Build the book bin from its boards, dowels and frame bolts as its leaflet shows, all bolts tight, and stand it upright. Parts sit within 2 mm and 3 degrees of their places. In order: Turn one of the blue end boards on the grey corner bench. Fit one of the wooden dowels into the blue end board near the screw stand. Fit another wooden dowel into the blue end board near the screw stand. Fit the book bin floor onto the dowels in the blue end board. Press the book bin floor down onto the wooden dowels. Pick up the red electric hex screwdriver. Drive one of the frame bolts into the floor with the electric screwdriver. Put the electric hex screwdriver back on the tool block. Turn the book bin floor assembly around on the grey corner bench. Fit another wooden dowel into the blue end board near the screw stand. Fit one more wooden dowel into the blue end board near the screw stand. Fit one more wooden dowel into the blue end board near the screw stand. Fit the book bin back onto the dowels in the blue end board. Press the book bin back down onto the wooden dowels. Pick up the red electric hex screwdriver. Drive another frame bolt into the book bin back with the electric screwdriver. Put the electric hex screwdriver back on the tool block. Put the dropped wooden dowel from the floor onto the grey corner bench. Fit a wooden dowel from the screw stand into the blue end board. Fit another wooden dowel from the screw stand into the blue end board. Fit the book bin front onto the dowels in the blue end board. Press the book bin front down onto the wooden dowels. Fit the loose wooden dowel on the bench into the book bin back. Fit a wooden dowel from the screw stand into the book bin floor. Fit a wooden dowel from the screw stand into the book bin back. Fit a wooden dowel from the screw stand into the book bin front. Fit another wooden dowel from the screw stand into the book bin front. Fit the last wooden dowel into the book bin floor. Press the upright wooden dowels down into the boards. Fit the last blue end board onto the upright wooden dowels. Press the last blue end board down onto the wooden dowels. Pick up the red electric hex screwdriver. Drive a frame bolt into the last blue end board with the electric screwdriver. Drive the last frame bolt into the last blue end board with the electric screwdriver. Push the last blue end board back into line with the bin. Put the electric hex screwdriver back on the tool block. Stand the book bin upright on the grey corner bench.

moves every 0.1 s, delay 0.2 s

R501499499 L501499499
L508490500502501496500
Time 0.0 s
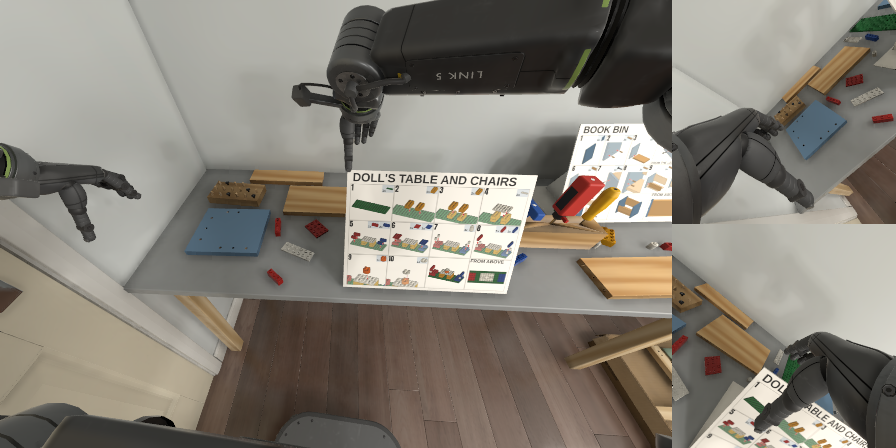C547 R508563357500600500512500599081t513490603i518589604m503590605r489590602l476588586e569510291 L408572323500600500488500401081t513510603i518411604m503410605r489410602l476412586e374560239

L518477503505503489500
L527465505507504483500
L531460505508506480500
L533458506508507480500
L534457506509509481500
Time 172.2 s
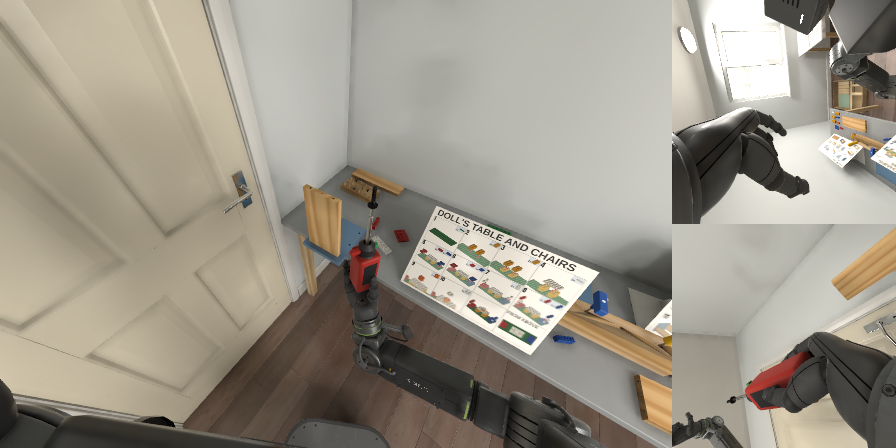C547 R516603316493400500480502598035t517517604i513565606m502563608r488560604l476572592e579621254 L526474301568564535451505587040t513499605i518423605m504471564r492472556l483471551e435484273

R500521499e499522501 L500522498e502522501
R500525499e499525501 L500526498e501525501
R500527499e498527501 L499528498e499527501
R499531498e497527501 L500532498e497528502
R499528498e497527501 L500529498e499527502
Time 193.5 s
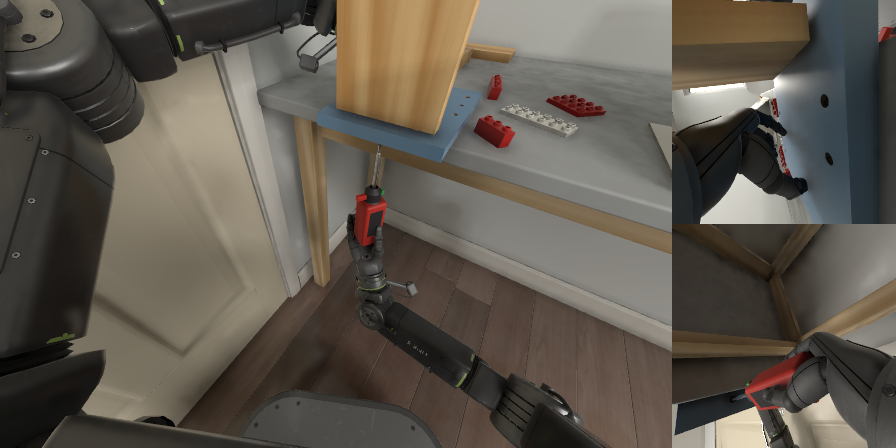C547 R519587332494400500480501598035t517517604i513565606m502563608r488560604l476572592e577620260 L532534355569563535451505587038t512497604i518422606m504471564r492472556l483471551e443516308

hold
hold
hold
hold
hold
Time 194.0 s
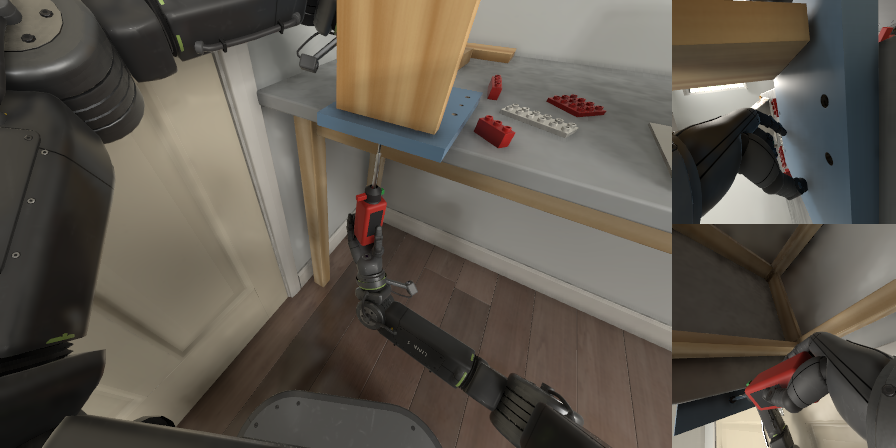C547 R519586332494400500480501598035t517517604i513565606m502563608r488560604l476572592e577620260 L532534355569563535451505587038t512497604i518422606m504471564r492472556l483471551e443516308

hold
hold
hold
hold
hold
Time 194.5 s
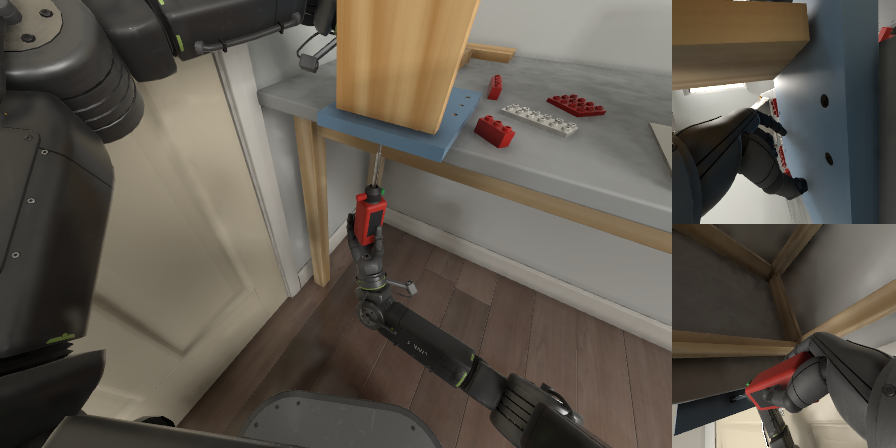C547 R519586332494400500481501598035t517517604i513565606m502563608r488560604l476572592e577620260 L532534355569563535451505587038t512497604i518422606m504471564r492472556l483471551e443516308

hold
R500495500
hold
hold
hold
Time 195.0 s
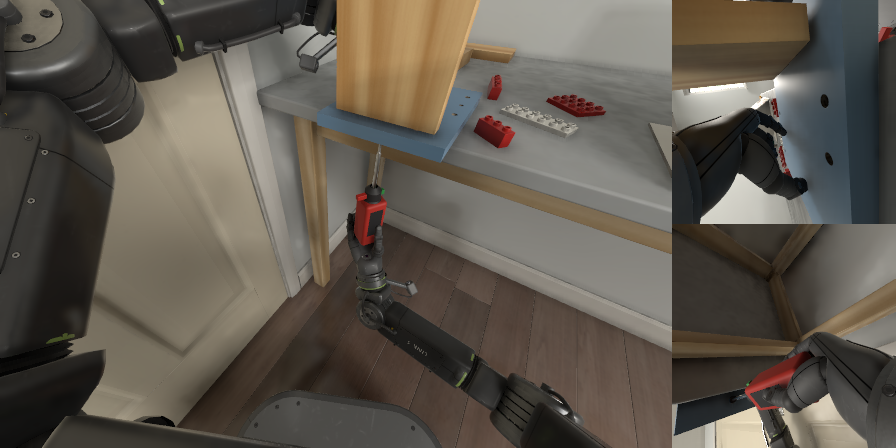C547 R519586332494400500480501598035t517517604i513565606m502563608r488560604l476572592e577620260 L532534355569563535451505587038t512497604i518422606m504471564r492472556l483471551e443516308

hold
R500495499
hold
hold
hold
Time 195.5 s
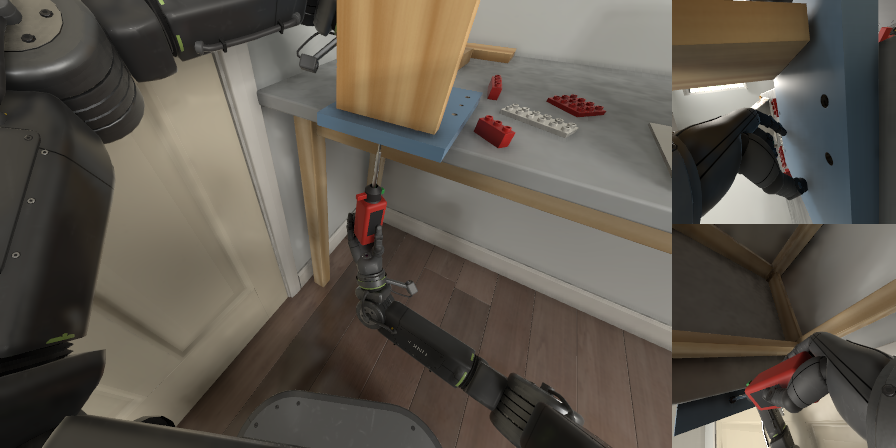C547 R519586332494400500480501598035t517517604i513565606m502563608r488560604l476572592e577620260 L532534355569563535451505587038t512497604i518422606m504471564r492472556l483471551e443516308

hold
hold
hold
hold
hold
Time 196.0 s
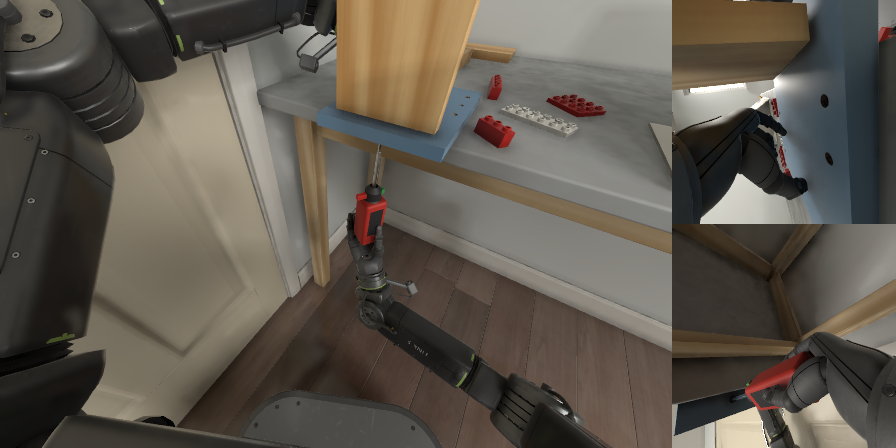C547 R519586332494400500481501598035t517517604i513565606m502563608r488560604l476572592e578620260 L532534355569563535451505587038t512497604i518422606m504471564r492472556l483471551e443516308

hold
R500495500
hold
hold
hold
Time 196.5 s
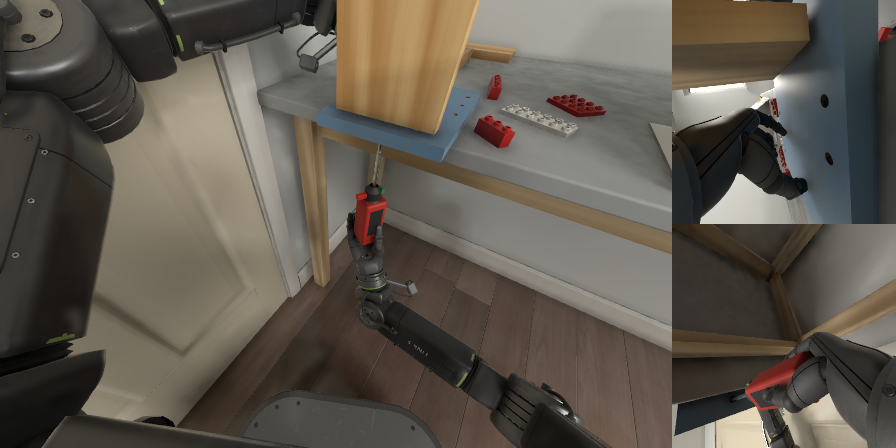C547 R519586332494400500481501598035t517517604i513565606m502563608r488560604l476572592e578620260 L532534355569563535451505587038t512497604i518422606m504471564r492472556l483471551e443516308

R500495499
R500494499
hold
hold
R500494500
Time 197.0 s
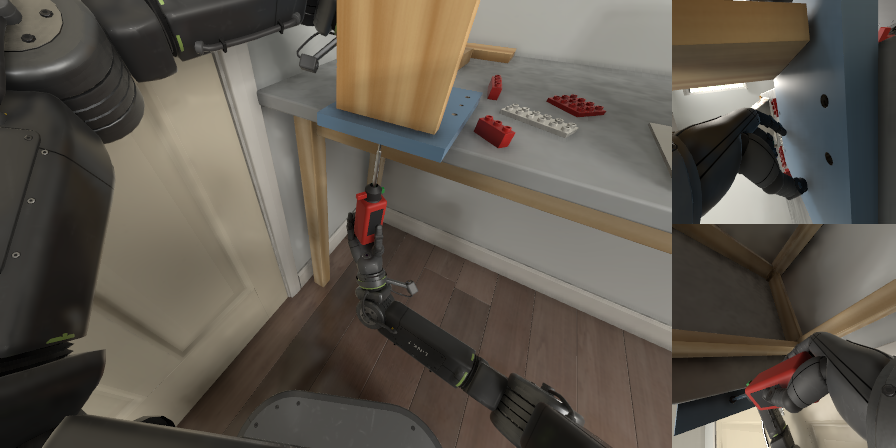C547 R519586332494400500481501598035t517517604i513565606m502563608r488560604l476572592e578620260 L532534355569563535451505587038t512497604i518422606m504471564r492472556l483471551e443516308

hold
hold
R500494499
hold
R500494499
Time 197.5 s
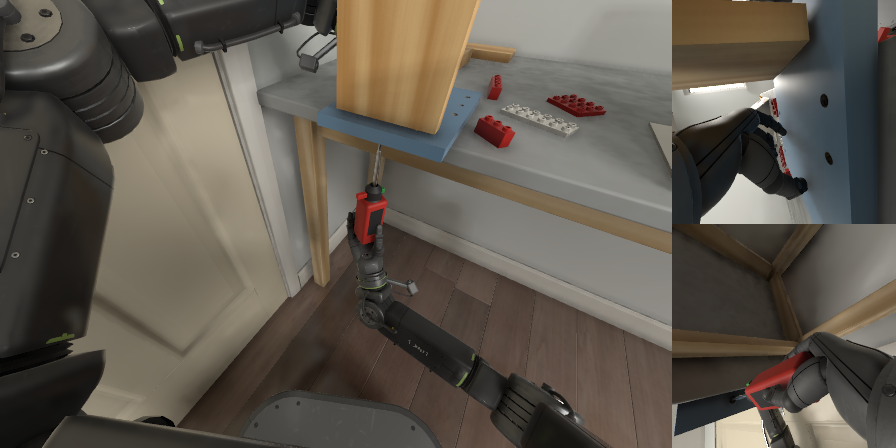C547 R519585332494400500481501598035t517517604i513565606m502563608r488560604l476572592e578620260 L532534355569563535451505587038t512497603i518422605m504471564r492472556l483471551e443516308

R500494500
R500493500
hold
hold
hold
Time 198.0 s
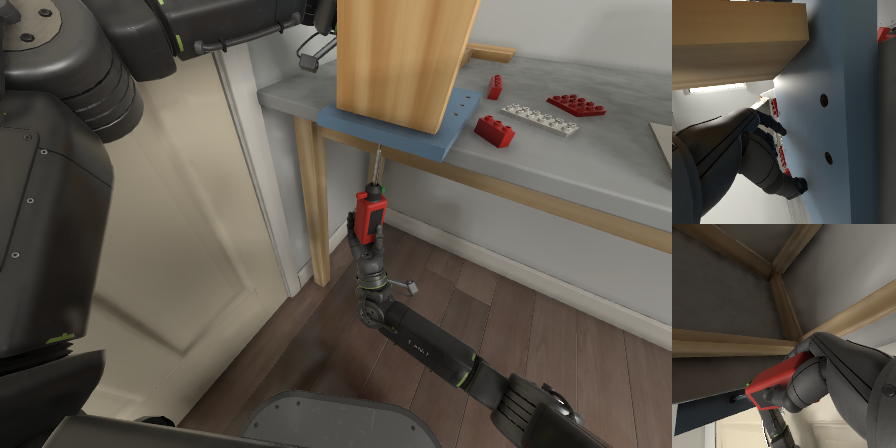C547 R519585332494400500481501598035t517517604i513565606m502563608r488560604l476572592e578620260 L532534355569563535451505587038t512497603i518422605m504471564r492472556l483471551e443516308

hold
hold
R500493499
hold
hold
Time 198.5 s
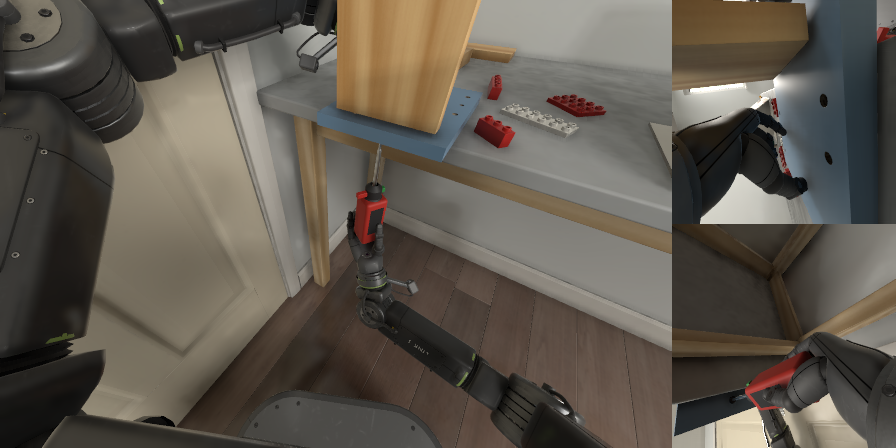C547 R519585332494400500481501598035t517517604i513565606m502563608r488560604l476572592e578620260 L532534355569563535451505587038t513497603i518422605m504471564r492472556l483471551e443516308

hold
R499494500
hold
R500493500
hold
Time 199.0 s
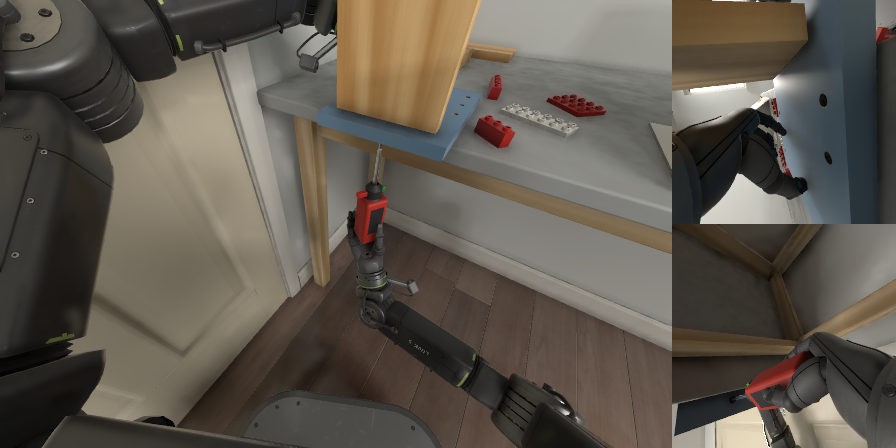C547 R519585332494400500481501598035t517517604i513565606m502563608r488560604l476572592e578620260 L532534355569563535451506587038t513497603i518422605m504471564r492472556l483471551e443516308

hold
hold
hold
hold
hold
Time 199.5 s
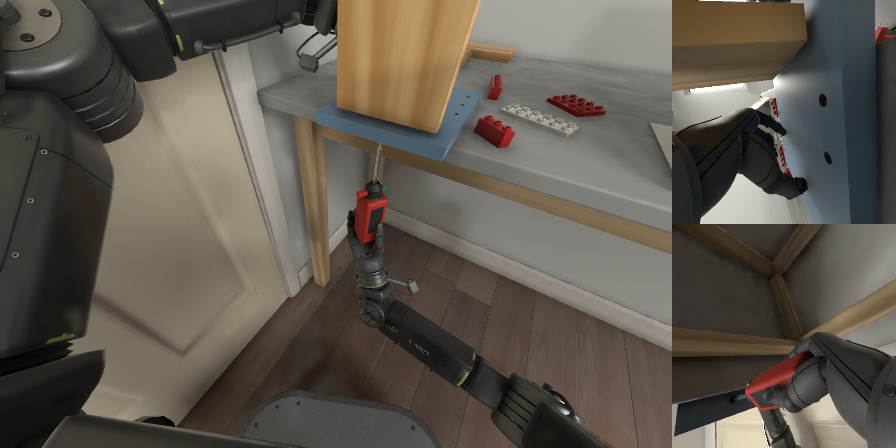C547 R519584332494400500481501598035t517517604i513565606m502563608r488560604l476572592e578620260 L532534355569563535451506587038t513497603i518422605m504471564r492472556l483471551e443516308

hold
hold
hold
hold
Lt500503501i500501500
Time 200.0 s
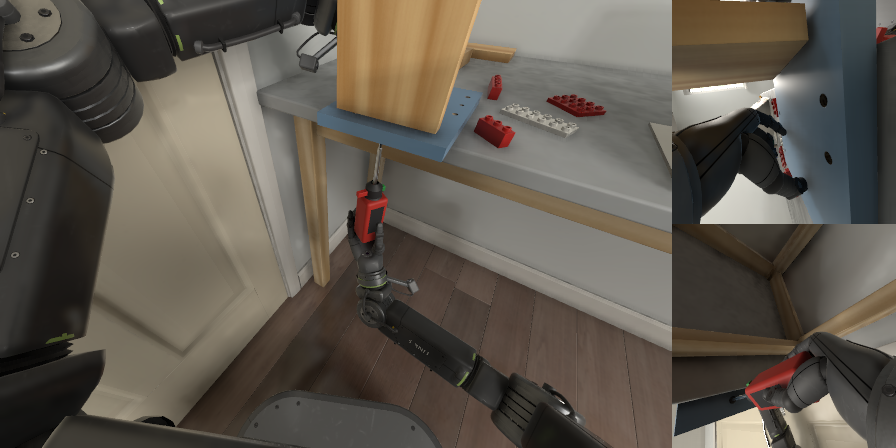C547 R519584332494400500481501598035t517517604i513565606m502563608r488560604l476572592e578620260 L532534355569563535451505587038t513497603i518422605m504471564r492472556l483471551e443516308

Lt500504502i500502500
hold
L502506500500500501500t505503501i503503500
Lt509502500i506504500
Lt513501499i508504500
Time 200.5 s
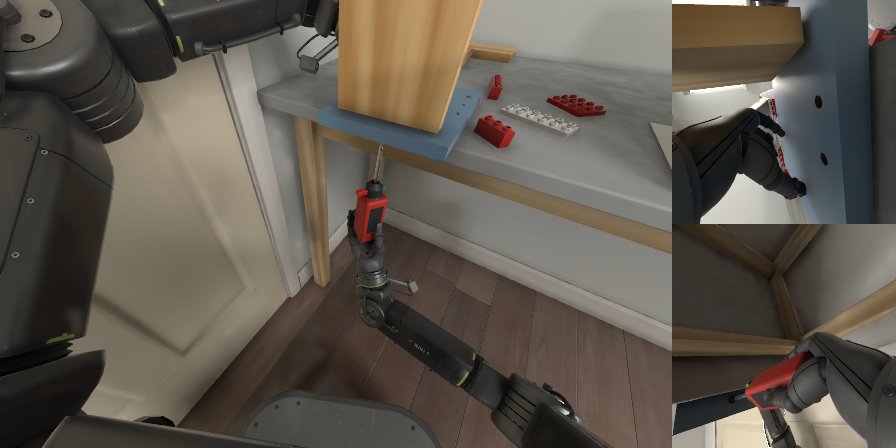C547 R519584332494400500481501598035t516516604i513565606m502563608r488561604l476572592e578620260 L532534355569564535451505587041t509500605i514422605m504471564r492472556l483471551e443516308

hold
hold
hold
hold
hold
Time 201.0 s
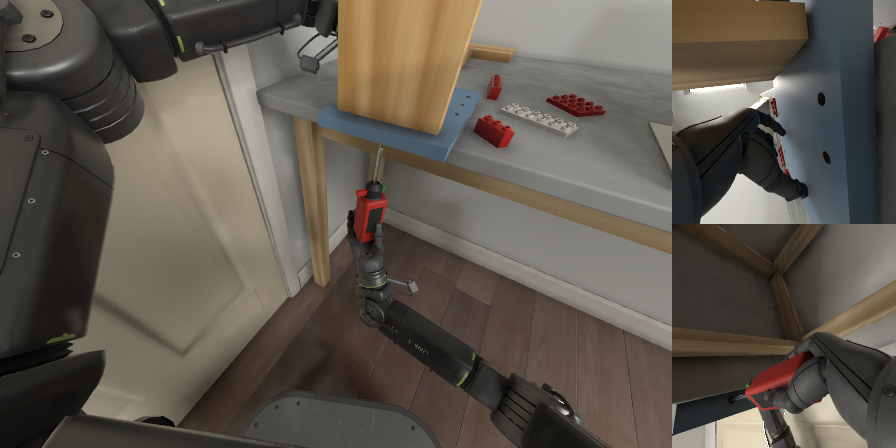C547 R519584332494400500481501598035t515516604i513565606m502563608r488562604l476572592e578620260 L533534355569564535451506587042t510501604i517422604m504471564r492472556l483471551e443516308

hold
hold
hold
hold
hold
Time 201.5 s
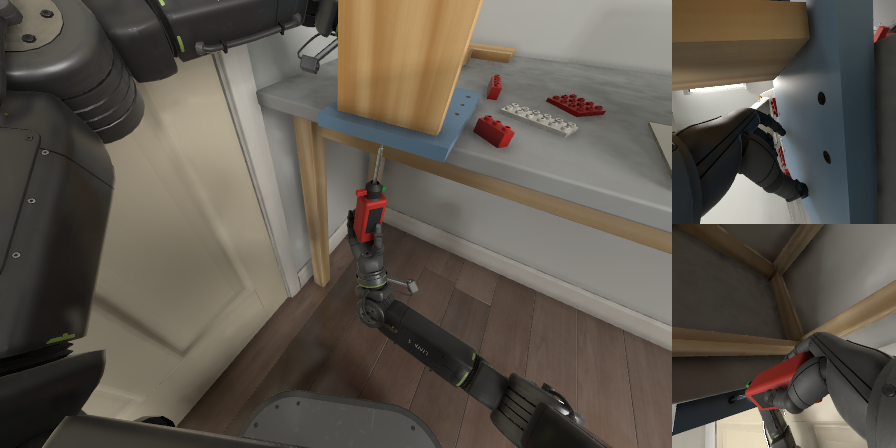C547 R519584332494400500481501598035t514516604i513565606m502563608r488562604l476572592e578620260 L533534355569563535451506587042t511501604i517422604m504471564r492472556l483471551e443516308

hold
hold
hold
hold
hold
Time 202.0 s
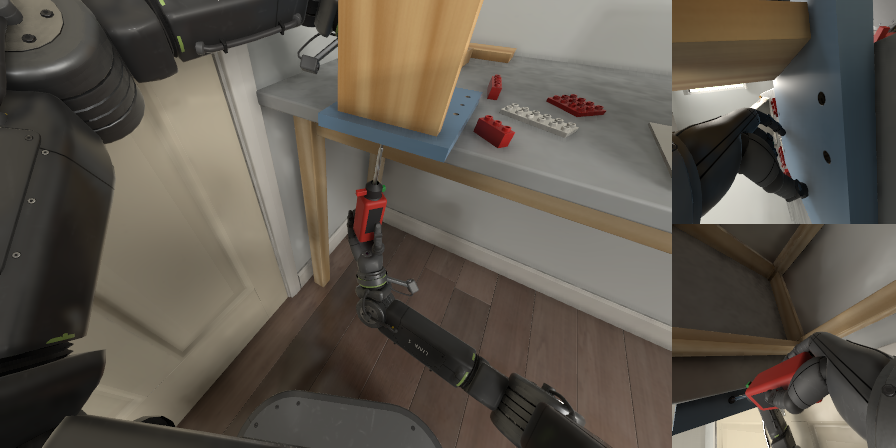C547 R519584332494400500481501598035t514516604i513565606m502563608r488562604l476572592e578620260 L533534355569563535451506587042t511501604i517422604m504471564r492472556l483471551e443516308

hold
hold
Rt508538486i500486498 Lt508499500i501501502
Rt520538488i499494499m499489498l499500500 Lt510499500i501504502
Rt529537492i498500500m498492499l501500500 Lt510497501i501502502
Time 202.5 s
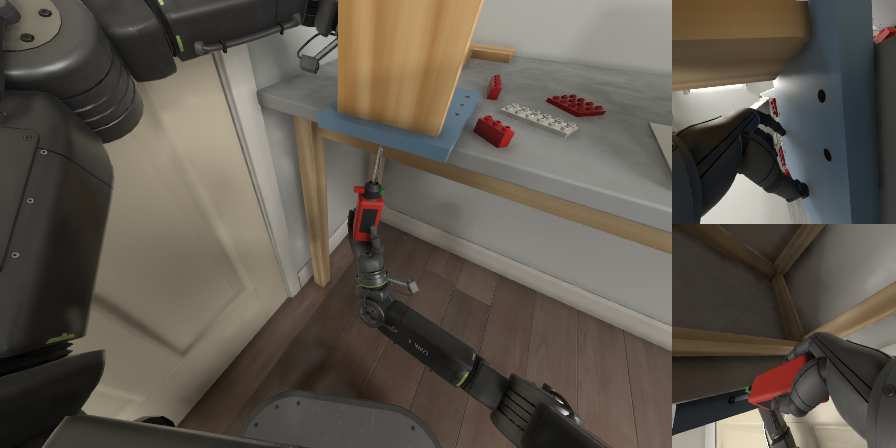C547 R519584332494400500482501598036t499513602i514559606m504563608r490567605l476572592e578620260 L532534355569563535451505587043t512502604i518423604m504471564r492472556l483471551e442516308

R498499501t530536493i498503500m498493499 Lt513498500i503498501
R499500501t528536491m499493498l501500500 Lt515498500i506495500
R499504500t527536491i498499499r500485497 Lt517497500i508491498
R500509501
R500512501
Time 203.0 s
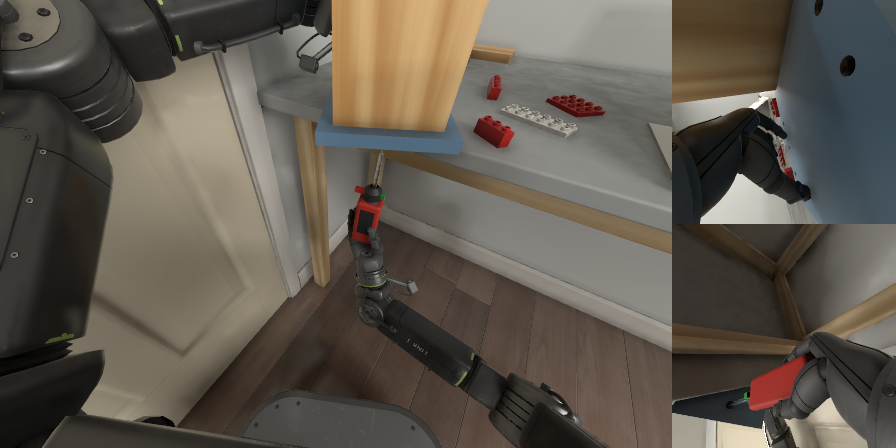C547 R519583332494400499483500599038t500509603i513558606m504562608r489566605l477572592e577620260 L532534355569564536451505587043t512504604i516426607m504471564r492472556l483471551e442516309

R500512502i500494499r501493498
R500510502t516537490i500492499m499487497r500495499
Rt514537489i500490498m499485496r500497500
Ri500487497r500499501
Rt512537489i500485497m500484496r500500501
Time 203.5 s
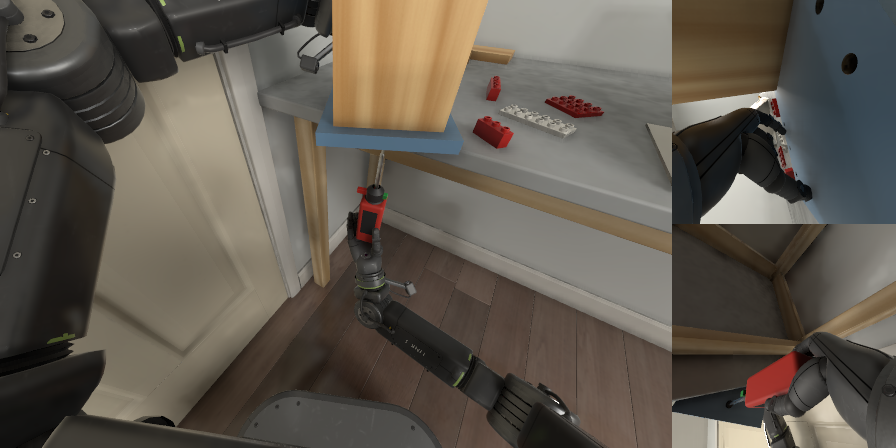C547 R519585332495400498483499599044t510509604i513563606m504568609r489556603l477572592e576621261 L532534355569563536451504587047t513505604i518421605m504471564r492472556l483471551e443516309

Rt506531490i501483496 L502507501
L503507502
L504508503
R500499500500499500500 L505508505
L506508506
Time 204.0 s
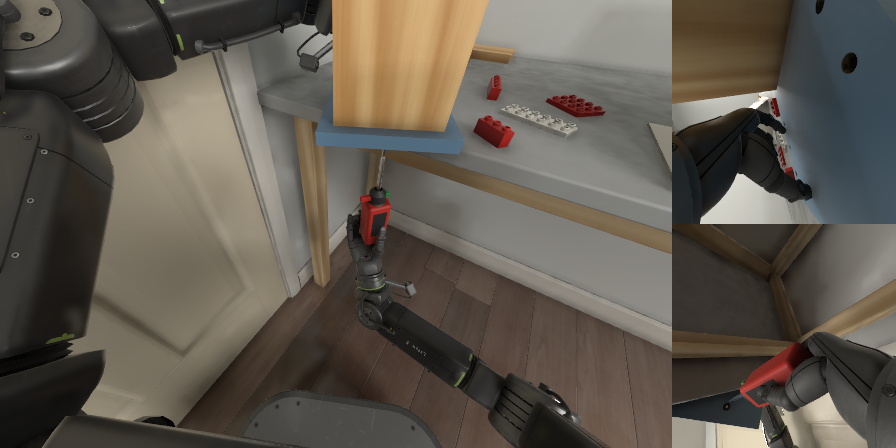C547 R519587333494400499481501598035t525515604i511563605m502563608r488555604l477572592e577620260 L532534355569563536451504587047t514504604i519419605m504471564r492472556l483471551e443516309

R501500500 L507509507
L508509508
L507509507
L507509507
L506509506
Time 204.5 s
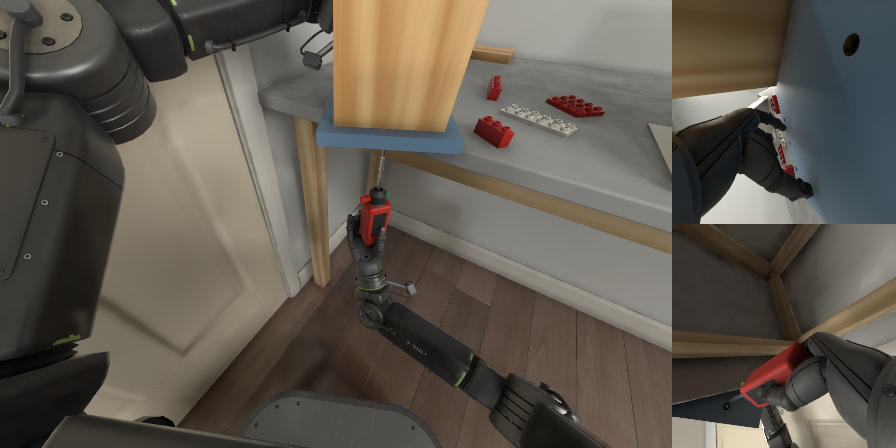C547 R519587333494400499480501598035t525515604i511563605m502563608r488555604l477572592e577620261 L534533357568564536451504587048t515503604i521415604m504471564r492472556l483471551e446517310

L506509505
Lt504498500
Lt503497500
hold
hold
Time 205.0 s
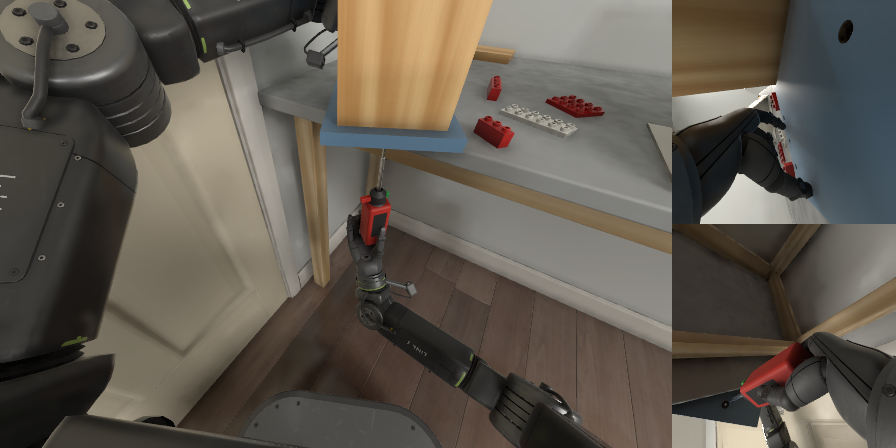C547 R519587333494400499480501598035t525515604i511563605m502563608r488555604l477572592e577620261 L535533359569564535451504587049t515503604i522413603m504471564r492472556l483471551e449518310

hold
L505507503t507499500
L506507504
L507507506
L507507506
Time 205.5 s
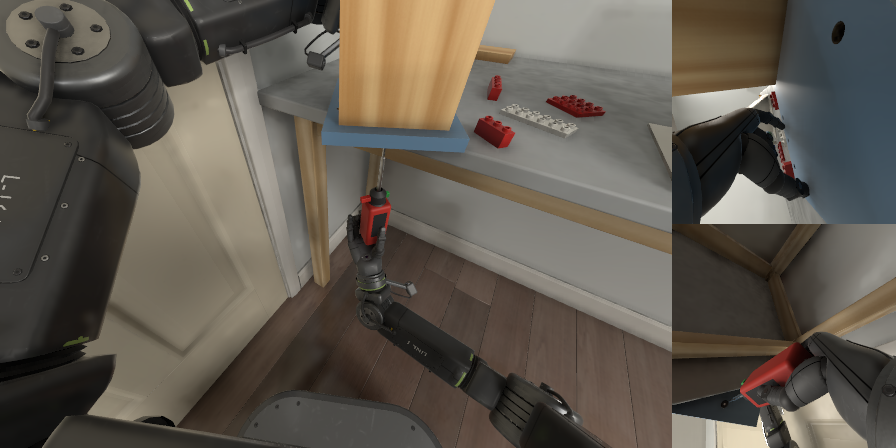C547 R519587333494400499480501598035t525515604i511563605m502563608r488555604l477572592e577620260 L535534359569564534451505587047t512501604i521412603m504471564r492472556l483471551e449518310

L507507505
L506507504
L504505503
L503503502
L502500502
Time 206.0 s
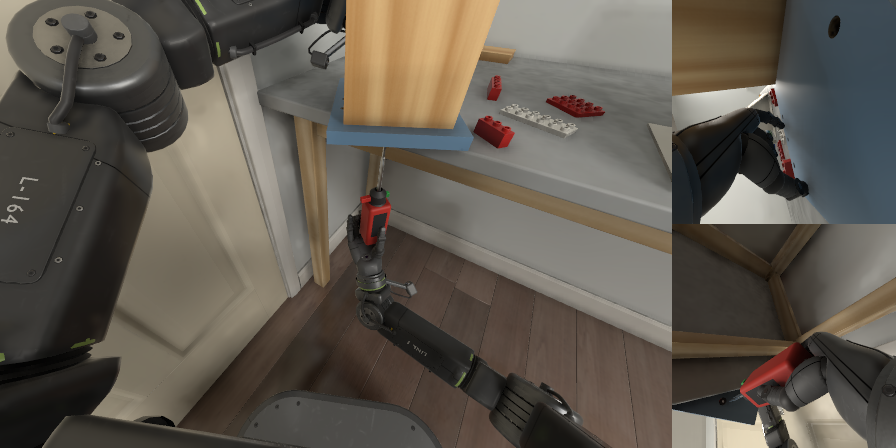C547 R519587333494400499480501598035t525515604i511563605m502563608r488555604l477572592e577620260 L536534360569564534452506587047t512500604i521411603m504471564r492472556l483471551e452519311

L502499501
L501497500t503500500
L500497499t502501500i500503501
L499497499i499501500
Lt501500500i498504501
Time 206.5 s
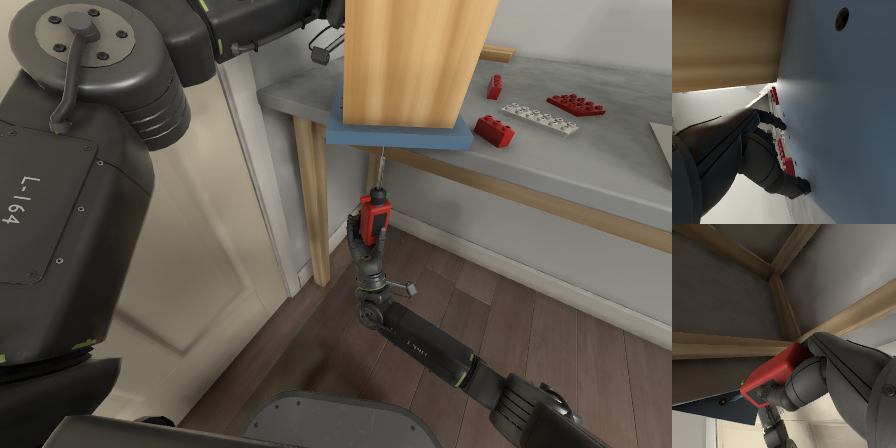C547 R519587332494400500480501598035t525515604i511563605m502563608r488555604l477572592e577620260 L536533361568564534451505587044t515500604i523415604m504471564r492472556l483471551e453519310

hold
hold
hold
R491501488 L501480501502498499500
R483504476 L501460503503496497500t499500500
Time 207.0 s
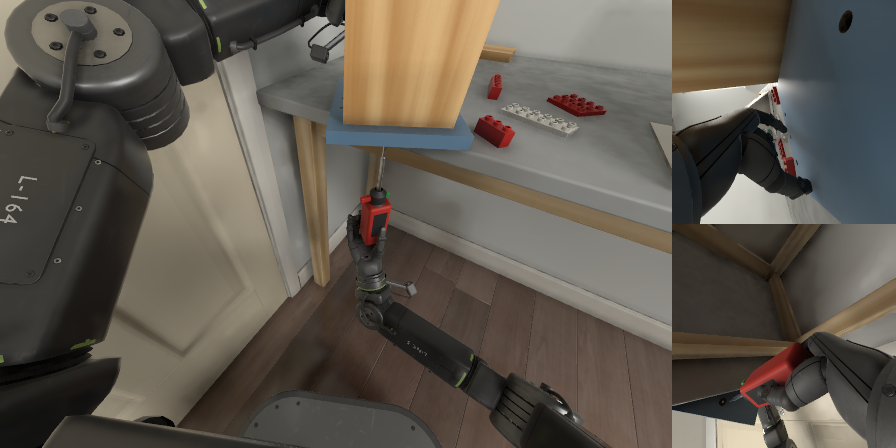C547 R519587332494400500480501598035t525515604i511563605m502563608r488555604l477572592e577620260 L536532360568564535451505587043t516500604i521419605m504471564r492472556l483471551e453518310

R477506466 L502449508507492494500
R478507466 L503450512510488492500
R484505476 L503452516512485490500
L502451516512484489500
L500448513512484489500
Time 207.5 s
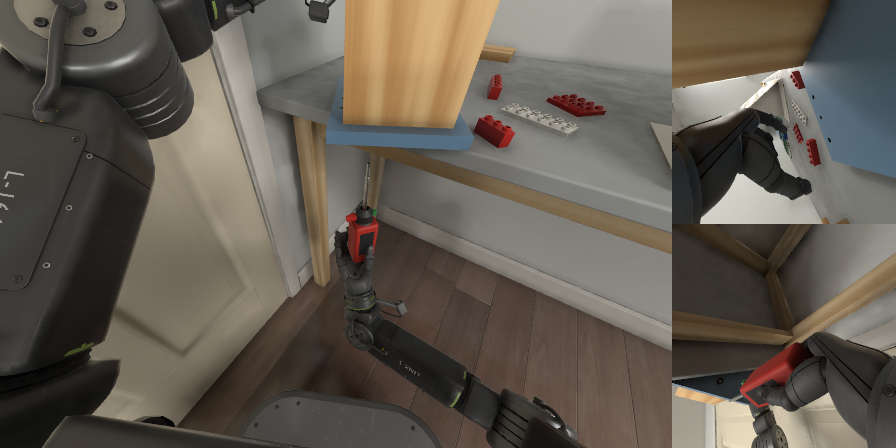C547 R511590322494400500480501598035t525515604i511563605m502563608r488555604l477572592e575623255 L537516365568556547443501582042t515500604i521420605m504471564r492472556l483471551e456514307

L498445510512484489500
R500498499 L495441505512485489500
L493440501512486488500
L490439496511488489500
L488439491510490489500e494479481
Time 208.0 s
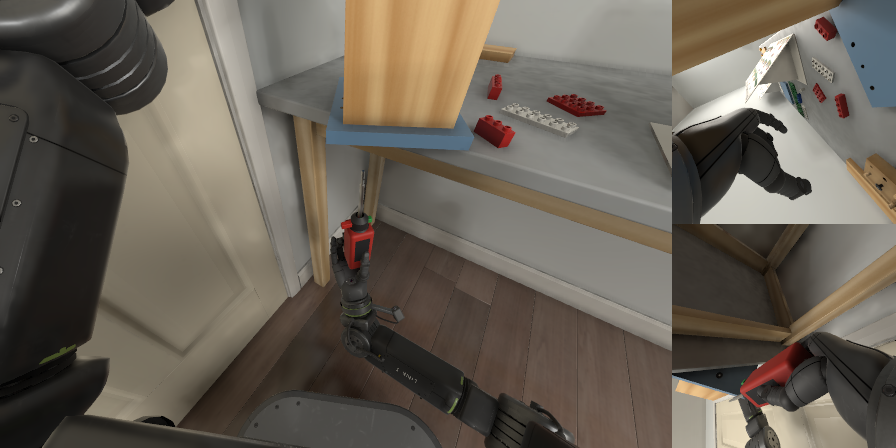C547 R510590320494400500480501598035t525515604i511563605m502563608r488555604l477572592e574624253 L537494370563538568427499568042t515500604i521420605m504471564r492472556l483471551e456507302

L487441484508492491500e494478480
L486443478507493492500e492479479
L485446471505495493500
L485449464503497495500
L486456457500500497500
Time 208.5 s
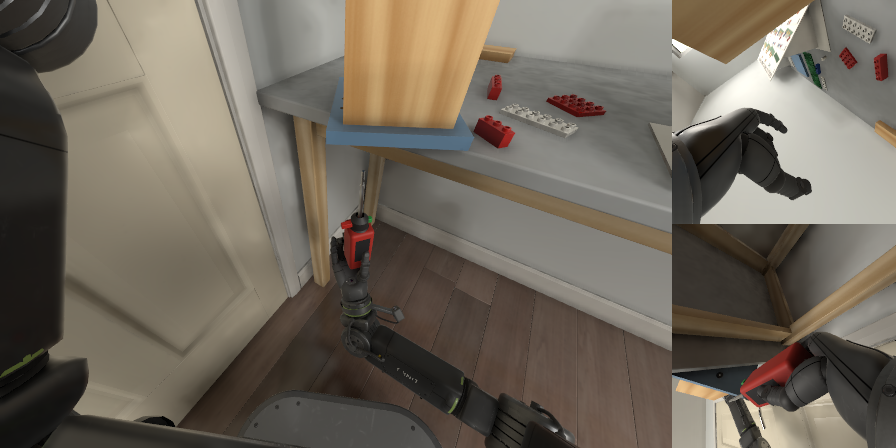C547 R510590320494400499480501598035t525515604i511563605m502563608r488555604l477572592e574624253 L531468366555519581417502556042t515500604i521420605m504471564r492472556l483471551e453497294

L487462451498502500500
L488473445496505503500
L489482441493507505500
L491494439491509508500
L494504438489510511500
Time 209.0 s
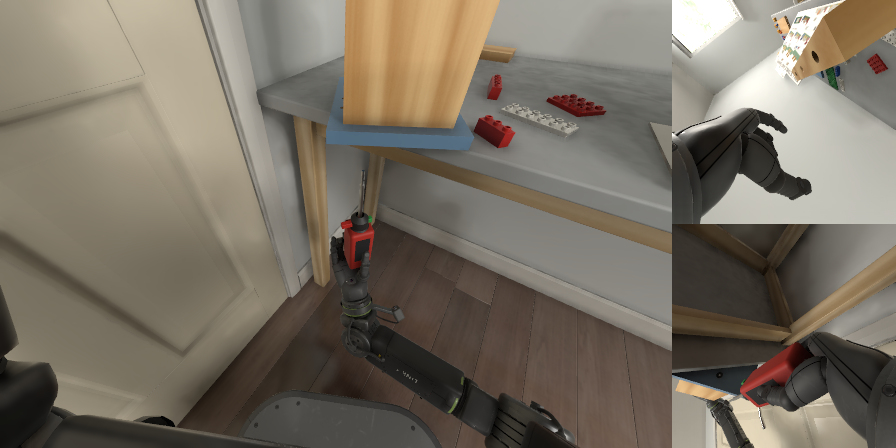C547 R510590320494400499480501598035t525515604i511563605m502563608r488555604l477572592e574624254 L525449346556518581418504557042t515500604i521420605m504471564r492472556l483471551e447489283

L496514440488512513500
L498521442488513514500e487493483
L501527444488514515500
L503531446488515514500
L505535448489516513500e487503502
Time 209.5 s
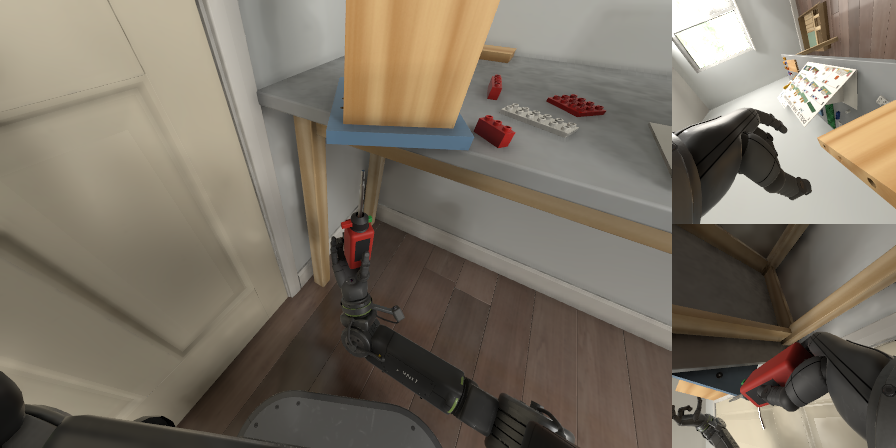C547 R510590320494400499480501598035t525515604i511563605m502563608r488555604l477572592e574624254 L523453320563540566427502569042t515500604i521420605m504471564r492472556l483471551e439484274

L506537451489516512500e486506507
L509538452489517510500e488509514
L510537455490516508500e490509515
L507526467493512505500
hold
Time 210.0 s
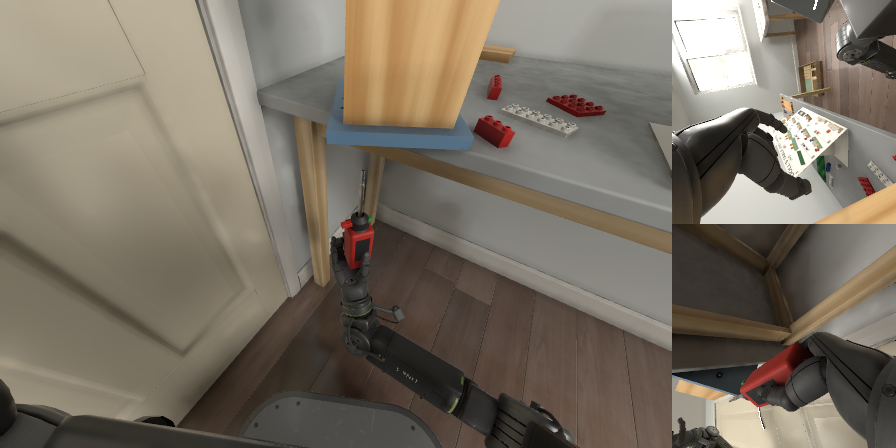C547 R510590320494400499480501598035t525515604i511563605m502563608r488555604l477572592e574624254 L526469297567560543444503583042t515500604i521420605m504471564r492472556l483471551e433485273

R500499499500501500500
L501501498
hold
B499500499
L500500499 B494496493
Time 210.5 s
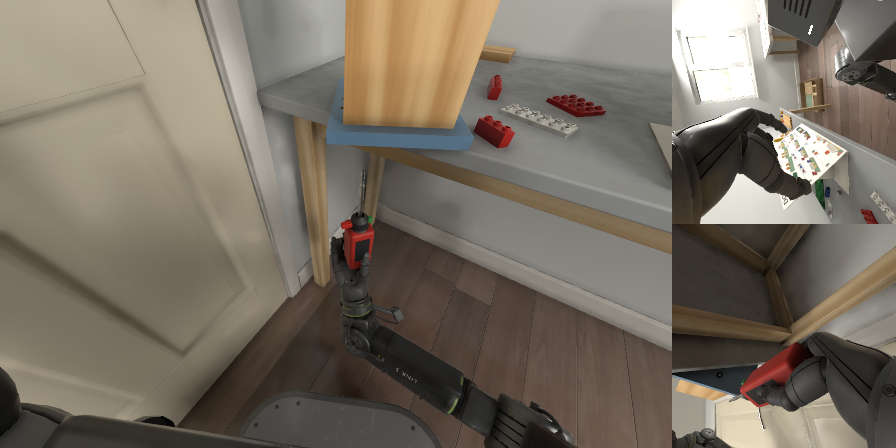C547 R510590320494400500481501598035t525515604i511563605m502563608r488555604l477572592e574624253 L528474291568564535451505587042t515500604i521420605m504471564r492472556l483471551e431487276

B483488481
B471480467
B461475456
B454471448
B451469444
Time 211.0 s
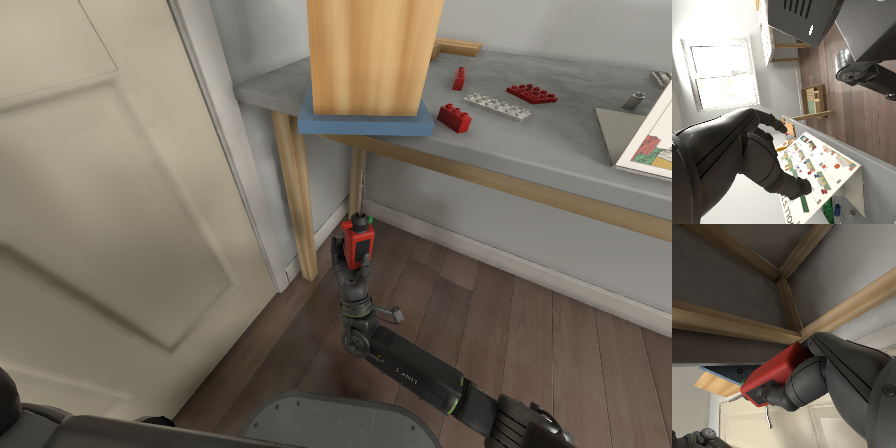C547 R510590320494400500481501598035t525515604i511563605m502563608r488555604l477572592e572624256 L528474290568564535451505587042t515500604i521420605m504471564r492472556l483471551e429487276

B450469443
B453470447
B460474455
B470480465
B481488478
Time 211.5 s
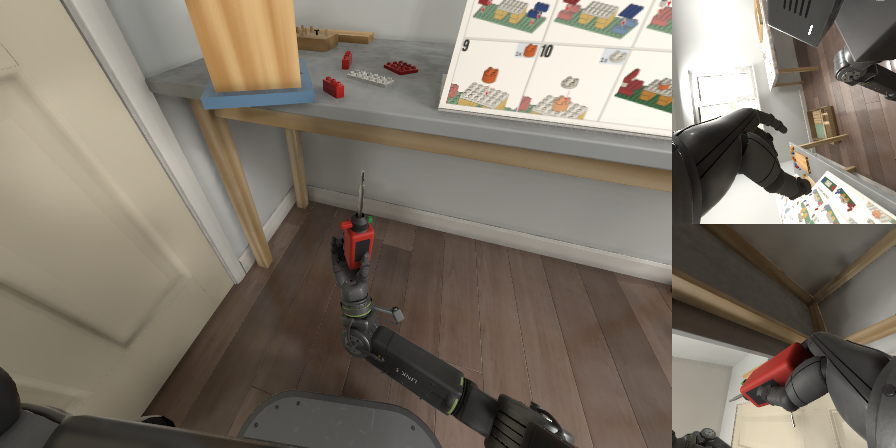C547 R510590320494400499481501598035t525515604i511563605m502563608r488555604l477572592e571624257 L528474291568564535451505587042t515500604i521420605m504471564r492472556l483471551e429487277

B493495491
hold
hold
hold
hold
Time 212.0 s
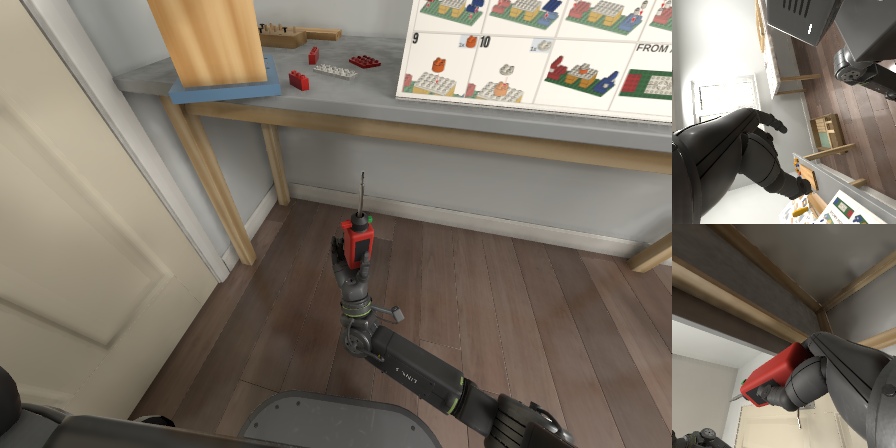C547 R510590320494400500481501598035t525515604i511563605m502563608r488555604l477572592e574624253 L528475291568564535451505587042t515500604i521420605m504471564r492472556l483471551e432487276

hold
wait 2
R500496499 L500498499
R500493499e500495500 L500494499e500495500
R500489499e500490500 L500490498e500491500
R500486499e500485500 L500486498e499486501
